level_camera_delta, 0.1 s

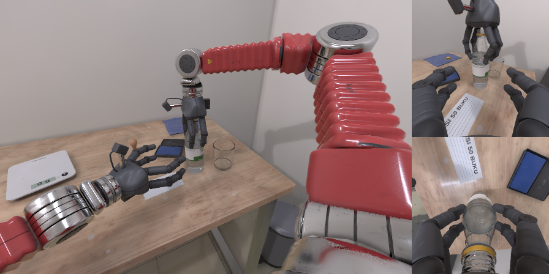R -39 275 487, 0 100 -1, -31 1 95, 47, tips 18 -33 146, 18 30 146, -18 30 146, -18 -32 146. L -112 276 376, 54 13 83, 84 0 -54, 94, tips 18 55 146, 18 -55 147, -18 -55 147, -18 56 147. Camera 405, 0 48 88, 100 0 0

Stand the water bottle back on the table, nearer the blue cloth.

R500499500500500500483t500512497i500482495m500483495r500519496 L500500500500500500501t500500500i500500500m500500500r500500500
